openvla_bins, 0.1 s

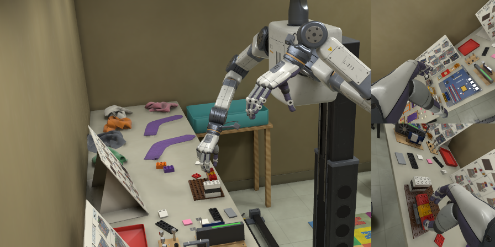R 108 185 2012, 7 95 32, -56 30 -77, 49, tips 15 14 124, 23 79 125, 7 79 125, -10 40 66, -22 39 60. L 231 -36 1269, 7 94 34, 98 -12 14, 96, tips 15 12 123, 21 -106 124, 4 -106 125, -13 -107 122, -28 -104 102. Base. Camera 948, -7 -94 -34

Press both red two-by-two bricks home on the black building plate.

128 128 127 127 115 123 131 128 128 128 128 128 128 128 128 128 128 128 128 128 128 128 128 128 128 128 128 128 255 128 128 128 128 128 128 128 128 128 128 128 128 128 128 128 128 128 128
